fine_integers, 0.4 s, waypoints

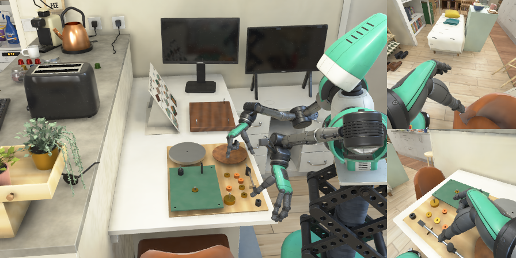R 464 17 144, -26 53 -81, 84 53 7, 72, tips 15 -12 123, 15 105 124, 6 44 75, -10 40 67, -22 39 60. L 347 412 215, 50 35 -79, 65 -76 7, 96, tips 15 12 123, 21 -106 124, 4 -106 125, -13 -107 122, -28 -104 102. Base. Camera 359 1374 1034, 19 -85 -49, -98 -21 -2
46379,1713,14432,-12254,-22815,-4877,7192,1510,-1228,12299,1515,10544,12367,594,4383,7484,-963,4036,6650,-2168,3864,5950,34705,41221,21512,-26425,-10074,-9393,9600,1503,1196,12309,2112,-10564,12424,398,-10617,12530,-1256,-10691,12154,-2813,-10438,10221,0,0,0

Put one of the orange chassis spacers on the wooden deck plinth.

45743,1927,14236,-12302,-22085,-4391,7194,1492,-1200,12307,1505,10566,12417,596,4382,7474,-964,4042,6639,-2153,3864,5941,34663,41190,21593,-26427,-10076,-9395,9600,1502,1195,12310,2112,-10563,12425,398,-10616,12531,-1257,-10692,12153,-2813,-10438,10222,-5,29,0
